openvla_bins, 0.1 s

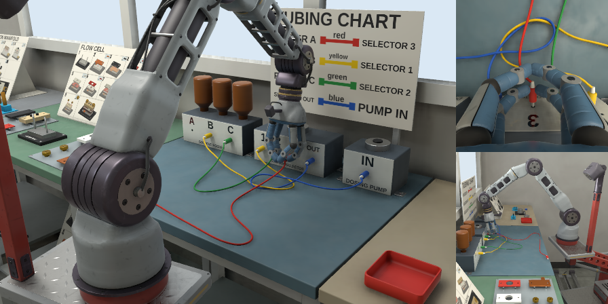R 142 13 1254, -9 98 19, -76 -20 62, 0, tips 18 -5 145, 18 4 145, -18 11 144, -18 -11 144. Base. Camera 512, -3 -94 -35

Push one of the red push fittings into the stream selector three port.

129 127 130 128 128 128 0 128 128 128 128 128 128 128 128 128 128 128 128 128 128 128
